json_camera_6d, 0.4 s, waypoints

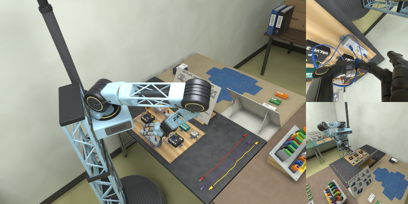R 25 228 1612, -26 33 91, -94 -28 -17, 5, tips 0 -15 159, 30 95 176, 0 13 161, -30 95 176. Camera 1393, -11 -75 -66
{"arm": {"position": [0.025, 0.228, 1.612], "rotation": [-0.197, 0.903, -0.382, -0.944, -0.280, -0.175], "gripper": 0.005, "thumb": [0.000, -0.015, 0.159], "index": [0.030, 0.095, 0.176], "middle": [0.000, 0.013, 0.161], "ring": [-0.030, 0.095, 0.176]}}

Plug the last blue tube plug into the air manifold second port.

{"arm": {"position": [-0.021, 0.194, 1.670], "rotation": [0.036, 0.982, -0.185, -0.996, 0.020, -0.086], "gripper": 0.000, "thumb": [0.000, -0.002, 0.150], "index": [0.030, 0.095, 0.176], "middle": [0.000, -0.008, 0.147], "ring": [-0.030, 0.095, 0.176]}}
